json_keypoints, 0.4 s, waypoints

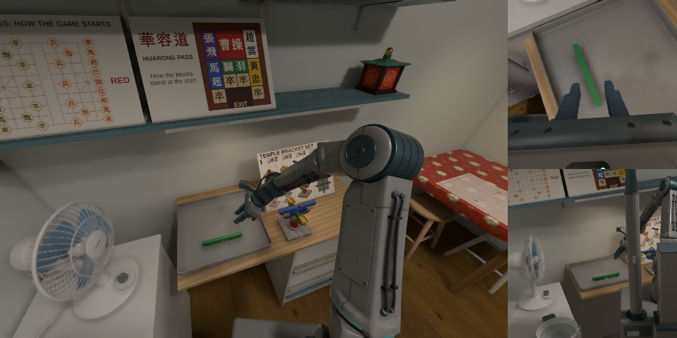R 483 248 146, -4 64 -77, 100 4 -1, 34. Base. Camera 10 155 746, 80 5 -60, 6 -100 0
{"arm": {"points": [487.5, 171.4, 237.8, 456.3, 247.1, 146.0, 510.1, 249.3, 145.4]}, "base": [0.0, 0.0, 0.000]}

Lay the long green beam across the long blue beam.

{"arm": {"points": [504.0, 204.2, 222.9, 451.3, 267.1, 131.4, 501.9, 285.5, 130.7]}, "base": [0.1, 0.0, 0.000]}
